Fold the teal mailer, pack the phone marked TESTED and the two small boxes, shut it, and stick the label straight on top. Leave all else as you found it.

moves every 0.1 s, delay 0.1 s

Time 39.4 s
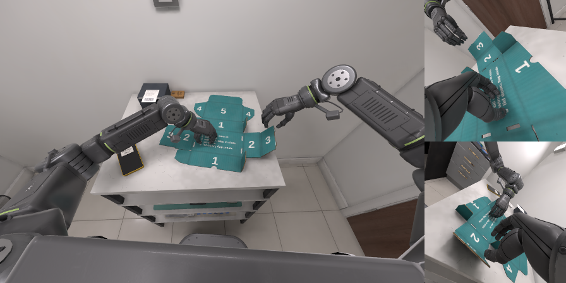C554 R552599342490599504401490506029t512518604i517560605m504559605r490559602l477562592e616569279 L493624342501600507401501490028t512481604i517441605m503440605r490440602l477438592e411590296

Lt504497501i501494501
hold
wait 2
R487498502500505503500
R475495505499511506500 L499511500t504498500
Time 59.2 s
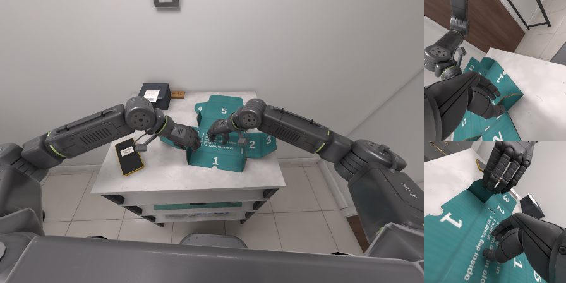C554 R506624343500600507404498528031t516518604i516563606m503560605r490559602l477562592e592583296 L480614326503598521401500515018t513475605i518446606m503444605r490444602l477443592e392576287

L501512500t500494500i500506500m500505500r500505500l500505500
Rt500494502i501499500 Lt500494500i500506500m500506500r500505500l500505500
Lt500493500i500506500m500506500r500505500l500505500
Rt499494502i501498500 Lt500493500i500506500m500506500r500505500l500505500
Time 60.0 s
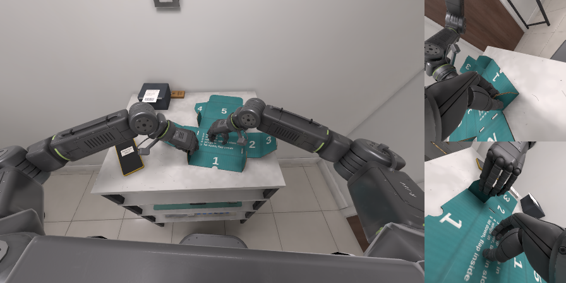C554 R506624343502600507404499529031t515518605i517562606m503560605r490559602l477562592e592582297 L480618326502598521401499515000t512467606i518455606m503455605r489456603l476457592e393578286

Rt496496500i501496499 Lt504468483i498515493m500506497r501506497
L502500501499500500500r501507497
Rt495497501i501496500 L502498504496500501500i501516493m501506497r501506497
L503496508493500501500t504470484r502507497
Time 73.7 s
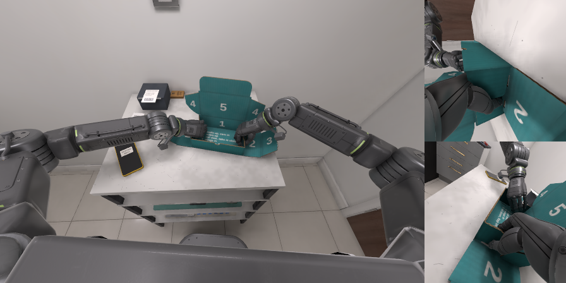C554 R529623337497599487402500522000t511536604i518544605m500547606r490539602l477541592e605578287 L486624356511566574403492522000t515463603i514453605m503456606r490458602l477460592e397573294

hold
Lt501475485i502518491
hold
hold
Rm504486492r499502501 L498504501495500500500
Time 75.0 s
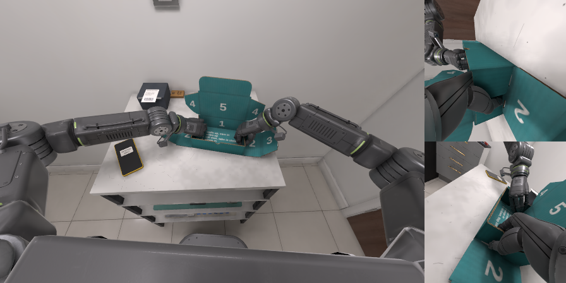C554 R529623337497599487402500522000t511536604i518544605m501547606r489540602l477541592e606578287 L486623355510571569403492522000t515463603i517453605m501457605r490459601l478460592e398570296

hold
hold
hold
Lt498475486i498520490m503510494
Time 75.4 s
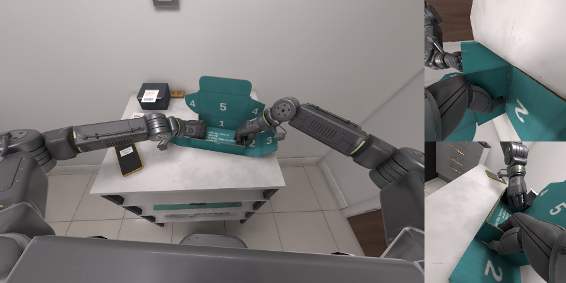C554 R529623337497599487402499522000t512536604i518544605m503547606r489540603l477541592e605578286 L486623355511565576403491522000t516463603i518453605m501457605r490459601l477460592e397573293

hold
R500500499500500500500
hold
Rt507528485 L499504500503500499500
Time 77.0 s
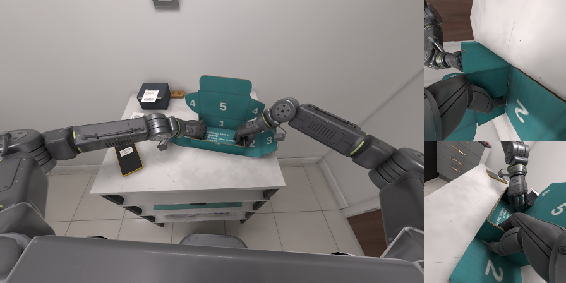C554 R529623337497599488402500521002t512533605i519546606m503548605r489540602l477543592e605578287 L486623355511564576403491522000t515463603i517453605m503456606r490458601l477460592e397573293

Rt501490499i500508499m500510500r499513500l499512500 Lm500510495
Rt500486500i499513500m500517500r500523500l499516500
Rt500481500i499517500m500519500r501526499l500520500
Rt500478500i499515500m501523499r501517499l500515500 Lm503512493l501500499
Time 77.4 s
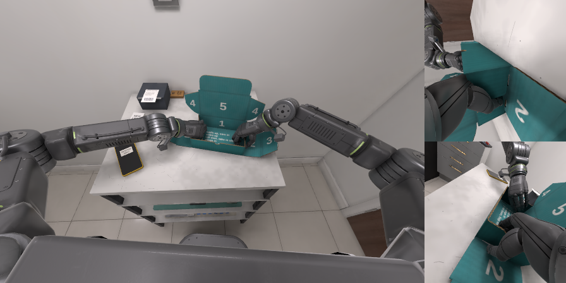C554 R529624336497599488402500521020t513525604i518557605m503559604r489557602l476556592e606578286 L486623355511564576403491522000t515463603i517453605m501457606r490458601l477460592e397573293

Rt500479500i500509500m501520499r500508500l501509500
Rt500484499l500506500
Rt500490500l500503500
Rt500502500m499497501 Lt496474485m502511493l501500500
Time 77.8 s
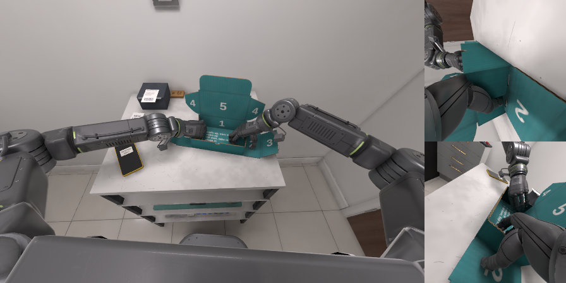C554 R529624336497599488402500521059t513503603i518568605m504581603r489569602l477570592e605578286 L486623355511564576403491522000t515464603i517453605m502457606r490458601l478459591e397573293

Rt500505501m499491502
Rt500506501m499488502
Rt500507501i500497500m500497501 Lm501510494l499500500
Rt501519498i500491499m500495500
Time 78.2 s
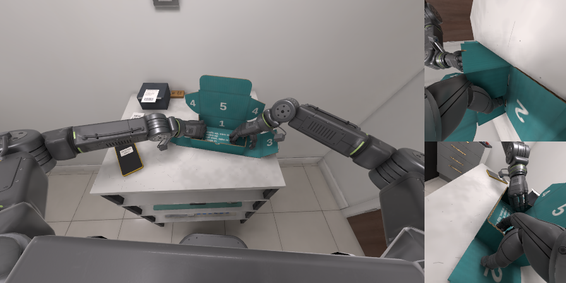C554 R529624337497599488402500521053t513506604i518568605m503576605r489570602l477571592e606578286 L486623355511564576403491522000t515464603i517453605m503457606r490458601l478459591e397573293

Rt502531494i499485498m500493500
Rt503532490i499486497m500489499 Lm503513492
R501487498t501514496i500495499m500488499
R505460495500501499500t500500501i500494500m500491500r500487500l500488500 Lm502512493
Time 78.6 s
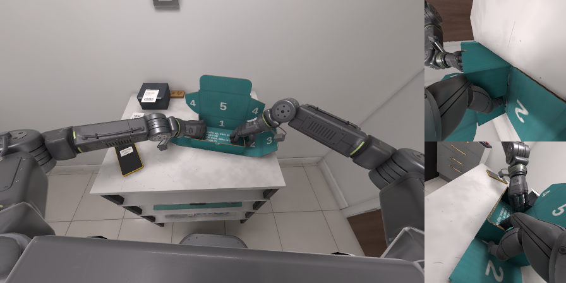C554 R529624336497599488402500521011t515537598i517553603m504569604r489570602l477571592e606578286 L486623355511564576403491522000t514464603i517453605m503457606r490458601l477459591e397573293

R517441491503506499500t498475507i501511503m500497501r500494500l500495500 Lm500509495
R536440485507513498500t498472505i500516502m500505501r500502500l500503499 Lm499507496
R553458487511514504500t499479503
R564481495513509514500 Lm502511493
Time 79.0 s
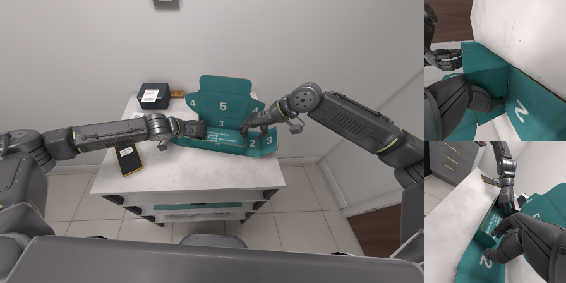C554 R537606334497600494405499530037t513515604i518564605m504566605r489566602l476568592e612571282 L486623355512564576403492522000t514463603i517453605m503456606r490458601l477459591e397573293

R558512505513502522500i500502500
R540543513512497524500e512515465
R521552513509496519500e499523486 Lm503513492r501503499
R508538509
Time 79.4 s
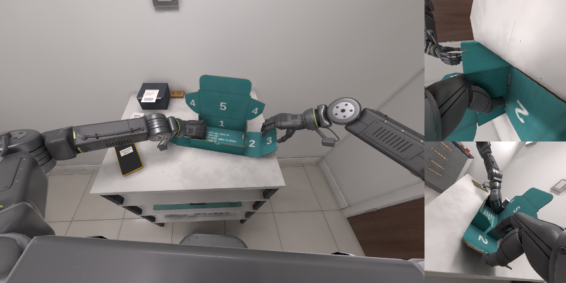C554 R553611336473596507409472530046t513510605i517568605m504569605r489569602l476571591e623570265 L486623355511564576403491522000t514464603i517453605m501457605r490458601l477459591e396573293

Lt496474485m502511493
Lm500508495
Lm499506497
hold
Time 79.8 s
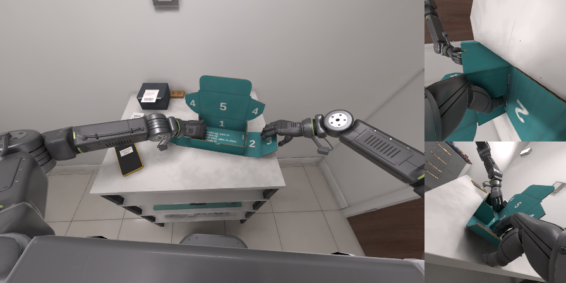C554 R555618338467594510410466528046t513510605i517568605m504569605r489569602l476571591e622575263 L486623355512564576403491522000t515464603i517454605m505456606r491459602l477459591e397573293

Lm500509495
hold
R499499499
R499499498 Lm501510494
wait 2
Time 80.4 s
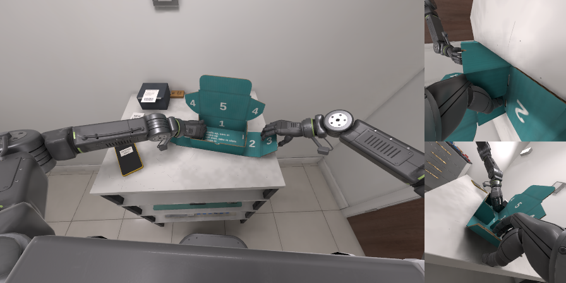C554 R555618337468594510410466528046t513510605i517568605m504569605r489569602l476571591e622575263 L486623355511564576403491522000t514464603i517454605m503456605r491458602l477459591e397573293

hold
R480498503
R463495506
R457483507
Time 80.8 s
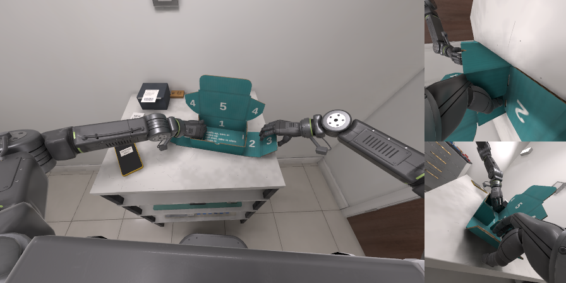C554 R551618338468594510410466528046t513510605i517568605m504569605r489569602l476571591e622575264 L486623355511564576403491522000t514464603i517454605m503456605r491458602l477459591e396573293

R462471506500500499500
R463464506499500497500
R458464507499500495500
R448472509499500494500e477491541
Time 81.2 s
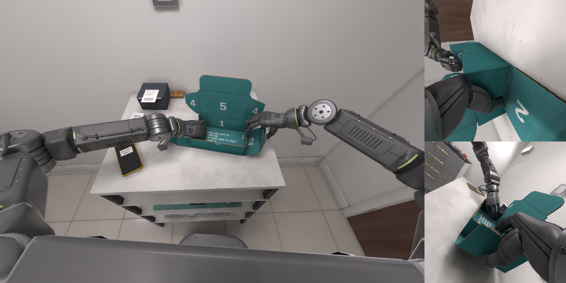C554 R538608340470595509409468528048t512508605i517568605m504569605r489569602l476571591e618575272 L486623355511564576403491522000t514464603i517454605m503456605r491459602l477459591e396573293

R443484511498501493500t500503500
R448501510497501491500t500504500
R458515508496500488500
R473527505496500487500t501504500
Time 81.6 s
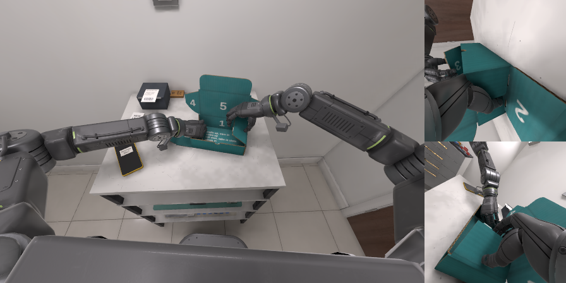C554 R521604343479598506407478529049t512507605i517568605m504569605r489569602l476571591e609572286 L486622355511564576403491522000t514464603i517454605m503456605r491459602l477459591e397573293

R485531502497500487500t501506500
R494524500498500491500
hold
R501504499
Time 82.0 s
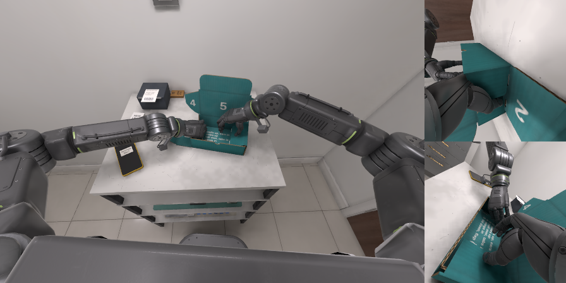C554 R516613344493600502405492530043t513513604i517568605m504569605r489569602l476571591e601573293 L486622355511564576403491522000t514464603i517454605m503456605r491459602l477459591e397573293

Rt500499500
Rt500498500
Rt500497500
R503486499500498502500t500502500i500495500m500495500r500495500l500495500 Lm501509495
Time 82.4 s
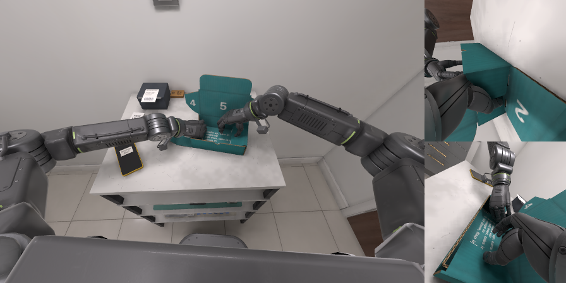C554 R516613344493600502405493530042t513514604i517568605m504569605r489569602l476571591e601573293 L486622355511564576403491522000t514464603i517454605m503456605r491459602l477459591e397573293

R510460497501495504500
R525444494502493506500t500501500m500495500
R543446491503493508500t500506499i500497499m500499500e532480475
R560461489504495508500t501515497i500493499m500498499 Lm500508496
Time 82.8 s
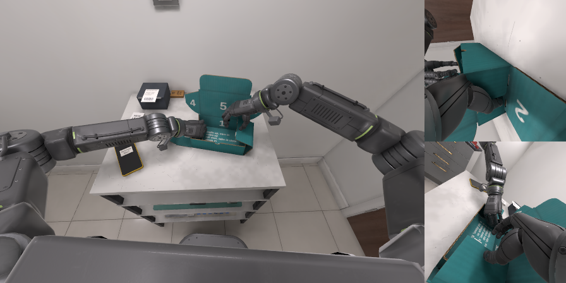C554 R521601343488599503404488524035t513516604i517564605m504564605r489564602l476566591e604570292 L486622355511564576403491522000t515464603i517454605m504456605r491459602l477459591e397573293

R573478488505498509500t500499500i501500500m500499500
R579494488505499509500
R580506488506500510500i500503501m500500501 Lm501510495r500504498
R563524492507501511500
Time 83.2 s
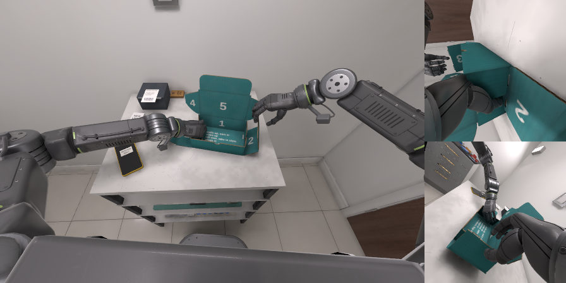C554 R545594340477597509405476520032t513518604i518562605m504563605r489564602l476566591e618567276 L486623355511564576403491522000t514464603i517454605m503456606r491459602l477459591e397573293

R534545498509502513500e512512466
R495551506510503511500 Lm503511493r501504498
R459538512510504506500
R440519514512505501500
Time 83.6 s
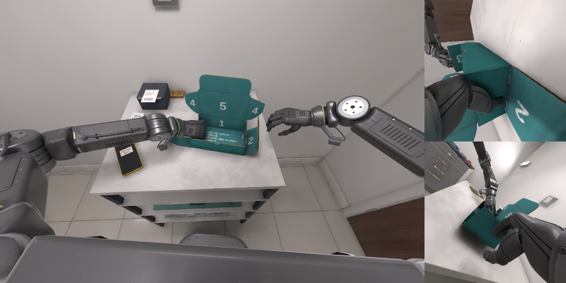C554 R554607340464591519410461519035t513516604i518563606m504563605r489564602l476566591e623570263 L486623355511564576403491522000t514464604i517454605m501457605r490459602l477459591e396573293

R437506513514507498500
R446501511516507495500
R455501509517508491500i500501500
R466504506517506486500
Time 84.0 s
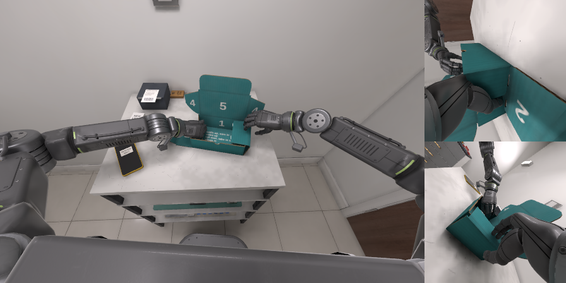C554 R535610345469588536410461520034t513516604i517563606m504563605r489564602l476566591e618576270 L486623355511564576403491522000t514464604i517454605m501457605r491459602l477459591e397573293

R476510503516505478500
R486515501515505473500
R492518502515505472500
R496516502513504477500
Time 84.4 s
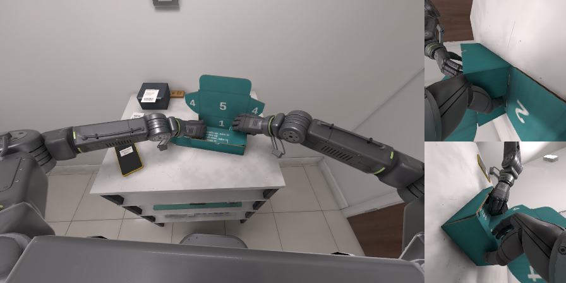C554 R528614347494585553404481519037t512514604i517563606m504563605r489564602l476566591e614577277 L486623355511564576403491522000t514464604i517454605m501457605r491459602l477459591e397573293

R498510501509502486500
Rt500503501
Rt501504501
R500501500500500499500t501505500i501500499
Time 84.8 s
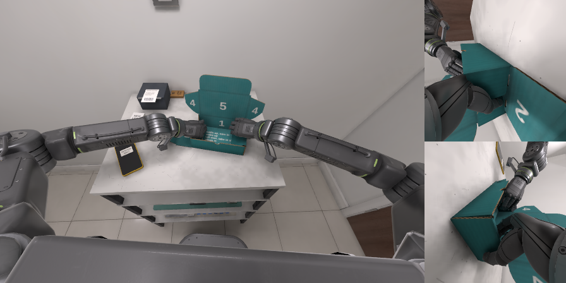C554 R528617347508579561402494521038t512513605i517564606m504563605r489564602l476566591e611581279 L486623355511564576403491522000t514464604i517454605m501457605r491459602l477459591e397573293

hold
Rm500497500r500497500l501495500
R500501500502498498500t500502500i500501501m500495500r500495500l501493500
R502502500505496497500m500495500r500495500
R503503499506496498500m500495500r500495500l500495500
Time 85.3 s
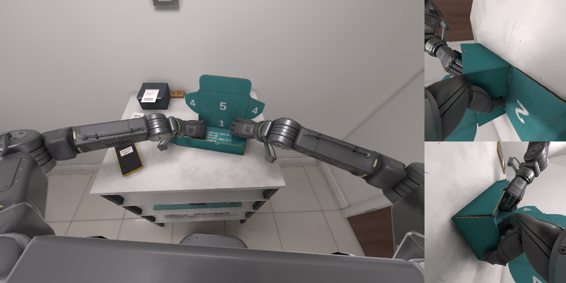C554 R528617347508578563402495520036t512514605i518565605m504559605r489560602l477560591e611581279 L486623355511564576403491522000t514464604i517454605m501457605r491459602l477459591e397573293

R504502499507498499500t501508499i500497500m500498500l500499500
R505502499506499501500t502520495i500490498m500495498
R505501499506500501500t503529490i499483496m500492496
R504501499504500502500t503529489i499482496m500490496
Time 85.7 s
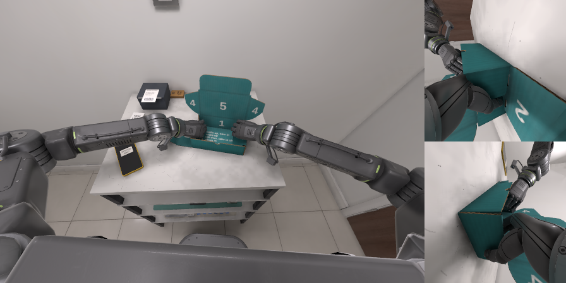C554 R530618347507572569402494517026t513520604i518562605m504557605r489556602l477558591e612581276 L486623355511564576403491522000t514464604i517454605m501457605r491459602l477459591e397573293

R503501498503500502500t503527490i500485496m500490497r500499500l500499500
R502501498501500503500i500488496m500490497r500496500l500496500
R503501499501500503500t503523491i500486496m500489497r500495500l500495500
R503500499501500503500t503520492i500487496r500495500l500495500
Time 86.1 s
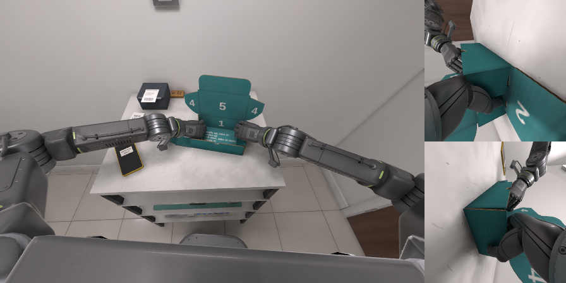C554 R531618347505571571402491516014t512528603i517555604m503553604r489554602l477556591e614582274 L486623355512564576403491522000t514464604i517454605m501457605r491459601l477459591e397573293

R503500499t502517494i500489497m501490497
R503502500500501498500t502516494
R502504500498501493500t502519492i499488496m501489495r501495498
R501506500498500490500t503522491i499486495m500488495
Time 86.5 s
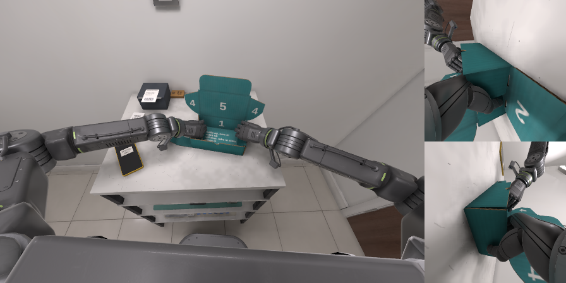C554 R531618347504570571402490516014t512528603i518556604m504553605r489551603l477552591e615582272 L486623355512564576403491522000t514464604i517454605m501457605r491459602l477459591e397573293

R501508500497500489500t503523490i499485495m500487494
R502510500497500489500
R502511500497501490500m502488495r500498499
Rt504526488i501486496m502491497r500498499
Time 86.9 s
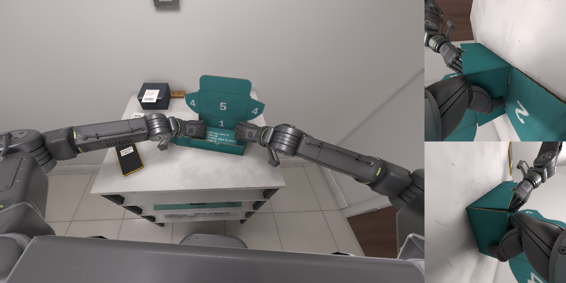C554 R531618347512570570401501516014t512528603i516556604m502553604r490549601l477552591e613582276 L486623356511564576403491522000t514464604i517454605m501457605r491459602l477459591e397573294

R503511500498501495500
hold
hold
hold
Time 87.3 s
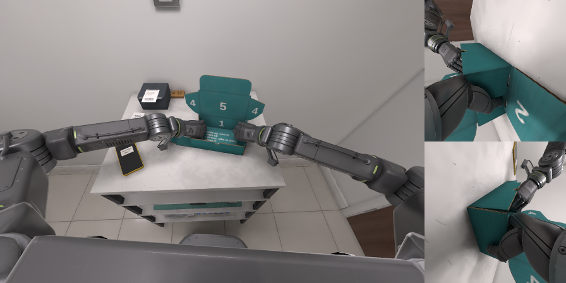C554 R531619347515569570401505516015t512527603i517556604m503553605r489548601l477552591e612582278 L486623356511564576403491522000t514464604i517454605m501457605r491459602l477459591e397573294

R501500501500500500500
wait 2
R500502500
hold
R500500500500500500500 Lt495473485r500503499
hold
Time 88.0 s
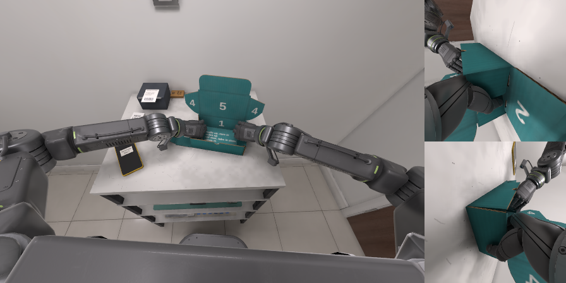C554 R531618347515569571401505516014t514528603i518556604m504553605r489548601l477552591e612582277 L486623355511564576403491522000t514464604i517454605m501457605r491459602l477459591e397573294

hold
Lt495473484r501504498
R500500500500500500500
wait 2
Rt501526488
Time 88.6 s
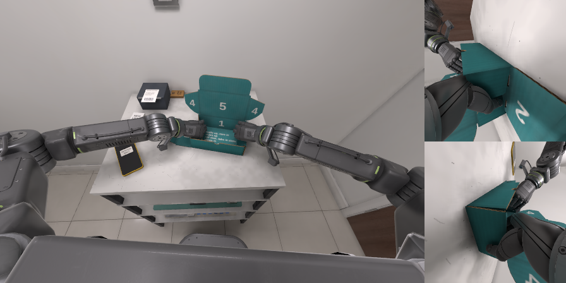C554 R531618347514569571401503516014t514528603i518556605m504553605r489548601l477552591e612581277 L486623355511564576403491522000t514464604i517454605m501457605r491459602l477459591e397573293

Rt500522490i499488496m500492497
R501505500499501498500t500510497i500495499m500497499
R502511499498501497500t500499500i501500500m500501500r500501500
R503513499497501497500i501501500l500501500
Rt501498500i500501500m500502500r500502500l500503500
Rt501498500i500500499m500501500r500502500l500504500
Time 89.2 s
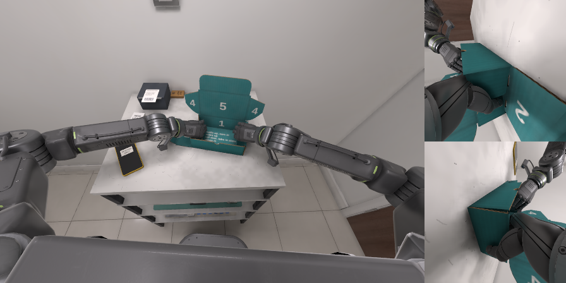C554 R531619347515570570401506516019t513526604i518559605m503555605r489550601l477552591e612582277 L486623355511564576403491522000t514464604i517454605m501457605r491459602l477459591e397573294

Rt501495500i500502500m500503500r500505500l500506500
Rt500491500i500506500m501507499r500508500l500510500
Rt499492501i500506501m501507500r501511501
Ri500505501m501506500r500510501
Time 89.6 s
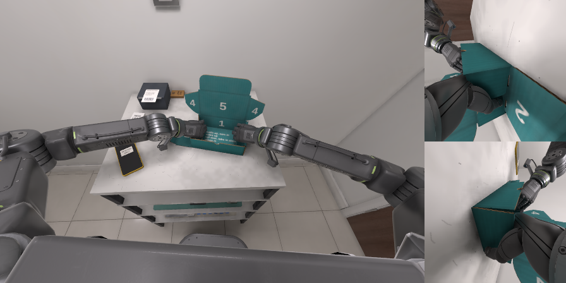C554 R532621347516571569402506516029t514521604i518564605m503560605r489556601l477559591e612582277 L486623355511564576403491522000t514464604i517454605m501457605r491459602l477459591e397573293

R500500500i500503500m500502500r500505501l500502500
Rt499499500m499499500r500501500
R501499500m499498500
R498496501499501503500i500499500m500497500
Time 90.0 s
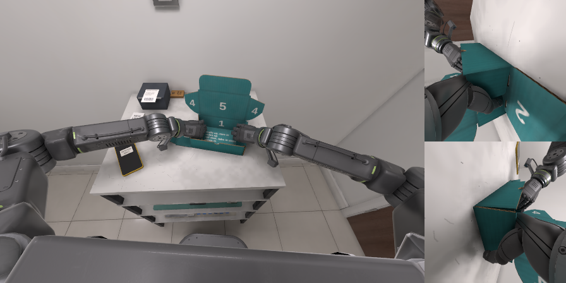C554 R532621347516571569402507517040t513516604i518570605m504566605r489564602l477565591e612582277 L486623355511564576403491522000t514464604i517454605m501457605r491459602l477459591e397573293

R494492502497502507500i500498500m500497500
R490489503496503510500i500497500
R489489503495503511500
R491491502497502508500i500497500
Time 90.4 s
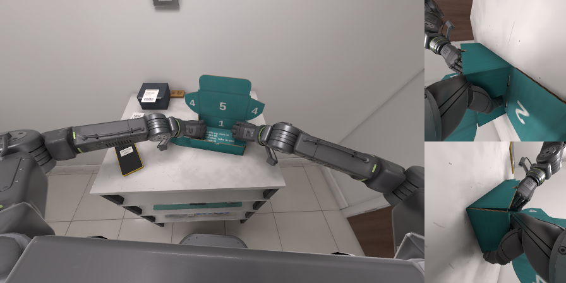C554 R530619347513574566402501518038t513516604i518570605m503564605r490564602l477565591e611582278 L486623355511564576403491522000t514464604i517454605m501457605r491459602l477459591e397573293

hold
Rt500505499m500499499r500496500l500497500
Rt501515498i500496500m500497499
Rt502522495i500492499m500495499
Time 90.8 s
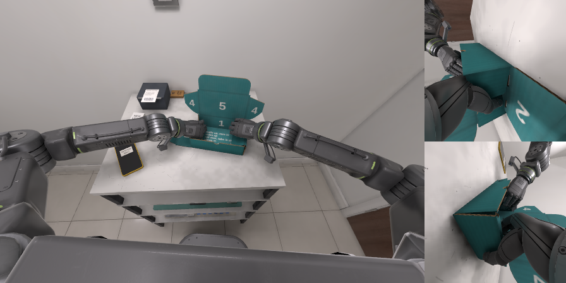C554 R528617348509576564402495520039t513513604i517568605m503562605r490563602l477564591e610582278 L486623355512564576403491522000t514464604i517454605m501457605r491459602l477459591e397573293

Rt502522495i500491499m500495499
Rt502517496r500499500l500499500
Rt501510498i500498500m500498500r500498500l500497500
Rt502507498
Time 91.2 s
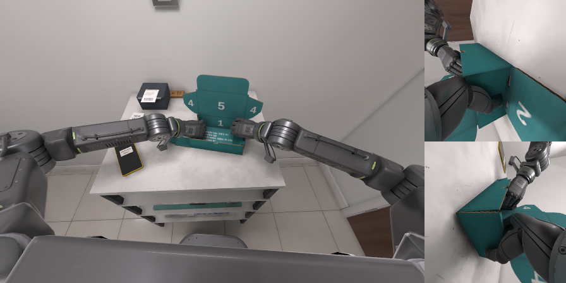C554 R528617348509576564402495520026t512521604i518562605m503557604r490560602l477562591e610582278 L486623355512564576403492522000t514464604i517453605m501458605r491460601l477459591e396573293

Rt501505499i500502500m500501500
Rt501504500i500503501m500502501
Rt501503500
Rt501502500i500502500
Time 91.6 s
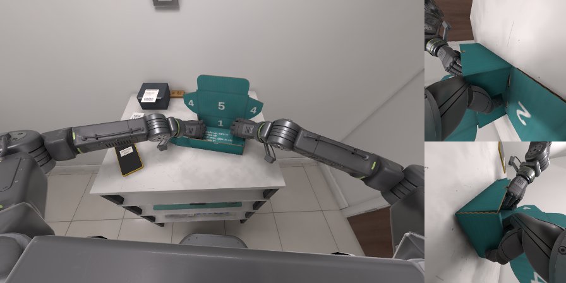C554 R528617348509576564402495520030t512519604i517564605m503558604r490558602l477559592e610582278 L486623355512564576403492522000t514464604i517453605m501458605r491460601l477459591e397573293

hold
hold
Rt500502500m500501500
R499500499500499500500t500510498i500496500m500499500
